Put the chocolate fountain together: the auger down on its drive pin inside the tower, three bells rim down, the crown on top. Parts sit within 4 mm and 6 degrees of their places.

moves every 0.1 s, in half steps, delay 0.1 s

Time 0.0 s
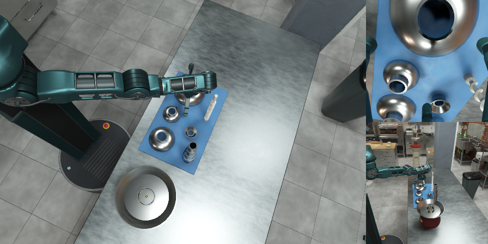C570 R521757372500600500581500442148t500416653i573542653m427542653e471689350

hold
B495500500
B484500500
B469500500
B455500500
B446500500
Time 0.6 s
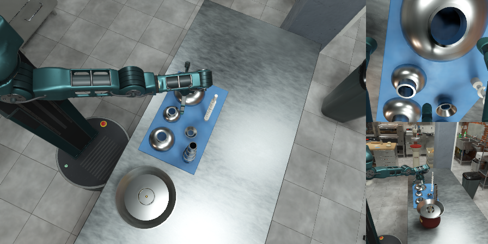C570 R512758378499600500581501442148t500416653i573542653m427542653e461689357

B442500500
B444500500
B451500500
B463500500
B478500500
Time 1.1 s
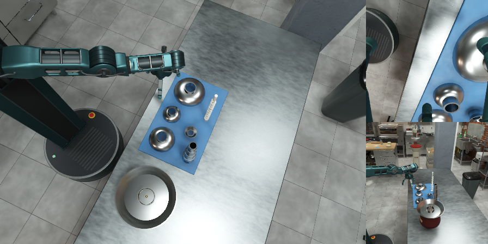C570 R488757395500600499581499442148t500416653i573542653m427542653e439689373

hold
hold
hold
hold
hold
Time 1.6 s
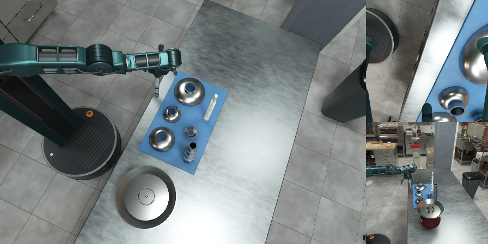C570 R488758395500600500581500442148t500416653i573542653m427542653e438689374

hold
hold
hold
hold
hold
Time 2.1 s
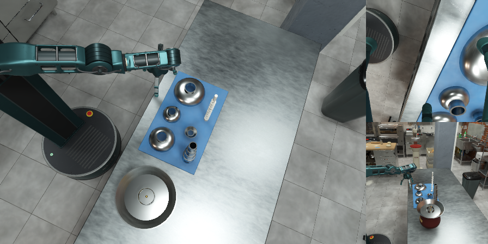C570 R488758395500600500581500442148t500416653i573542653m427542653e438689374

R509494496500504496500t500504500i496498500m504498500
R521490491500508491500t500510500i492495500m508495500
R532486483502514488500t500512500i490494500m510494500
R543484476502518483500t500510500i491495500m509495500
R551482469504520480500t500507500i491495500m509495500
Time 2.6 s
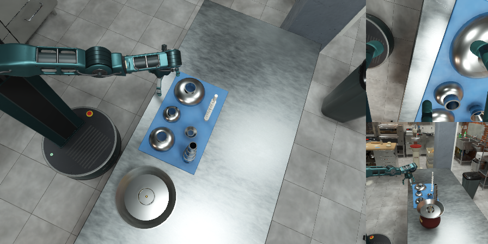C570 R494755392509600500575494434127t500428653i562536653m438536653e437692371

R554480463504522475500t500505500i491495500m509495500
R550480459504524472500t500505500i491495500m509495500
R541482454504524472500t500506500i491495500m509495500
R533482452506522472500t500507500i490494500m510494500
R528482449506522472500t500508500i491495500m509495500
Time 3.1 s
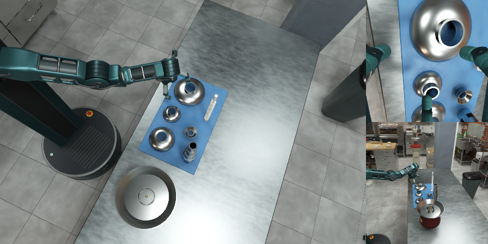C570 R507749381532595500556481420101t500437653i549529653m451529653e434704363

R521484445505522471500t500508500i496498500m504498500
R515484444506520469500t500508500i497498500m503498500
R508486443506518469500t500508500
R504486443504518468500t500503500i490494499m510494499
R499488443504518468500i499500500m501500500
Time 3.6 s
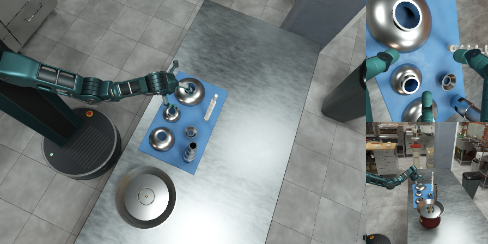C570 R511745366557582497534473410083t500448653i543525653m457525653e424719355

R497488443506518469500t500501500
R495486443506518469500
R492486443504518468500
R492486443504518468500
R491486445504518468500
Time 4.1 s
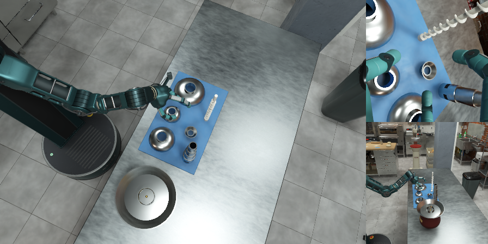C570 R510741350577562489510471405083t500449653i543525653m457525653e411732350

R493486446504518468500
R493486446506520469500
R494486444506520469500
R494486444503520470500
R494486444503518470500
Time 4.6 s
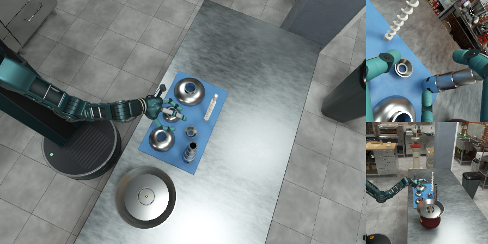C570 R509736335589539476485475404083t500449653i543525653m457525653e399741347

R495488443506518469500
R498490442506520469500
R498490442506522469500
R499490443505520471500
R501492444505520471500
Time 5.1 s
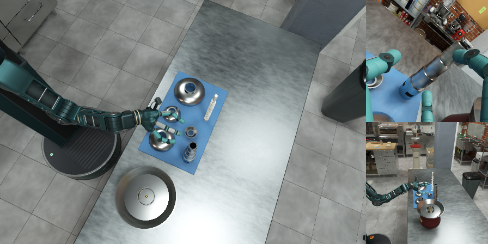C570 R508732319591515461463488408084t500449653i543525653m457525653e391745346

R503494449505518473500
R503496454505516478500
R503496465504512484500
R504496477504508489500
R502496488501504494500
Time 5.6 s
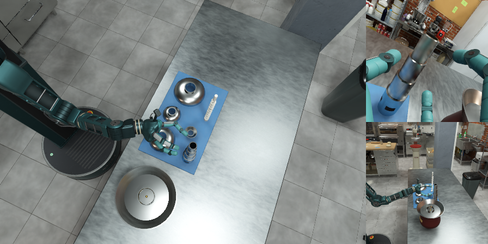C570 R509731308587501450450500413084t500449653i543525653m457525653e390745345

hold
hold
hold
R512500495
R526502487500502500500
R537502479
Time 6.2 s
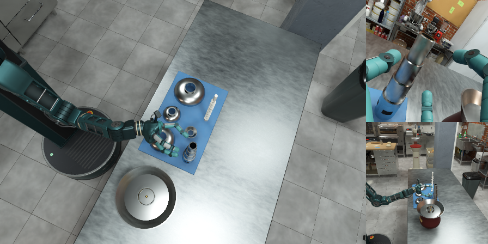C570 R511730307586500449449500414084t500449653i543525653m457525653e393743344

R543502480
R535500490
R523500499
R511498504
hold
